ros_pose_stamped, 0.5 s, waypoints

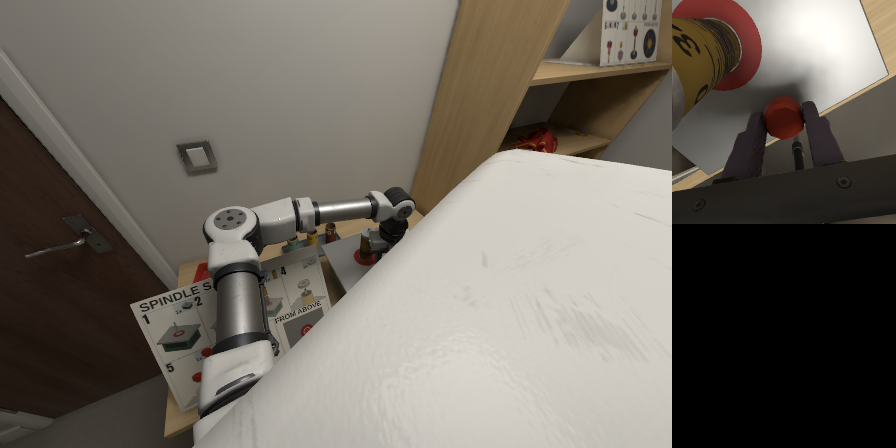R 410 -486 165, -1 -1 -100, -69 -72 1, 33. Base. Camera 227 -62 705, 51 -56 -66, -74 -67 0
pose: {position: {x: 0.4100, y: -0.4859, z: 0.1653}, orientation: {x: 0.928, y: -0.372, z: -0.003, w: 0.005}}
gripper: {position: 0.0335}
base: {forward: 0.0000, left: 0.0000, turn_left: 0.000}

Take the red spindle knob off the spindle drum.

pose: {position: {x: 0.4098, y: -0.4859, z: 0.1525}, orientation: {x: 0.928, y: -0.371, z: -0.003, w: 0.005}}
gripper: {position: 0.0000}
base: {forward: 0.0000, left: -0.0001, turn_left: 0.000}
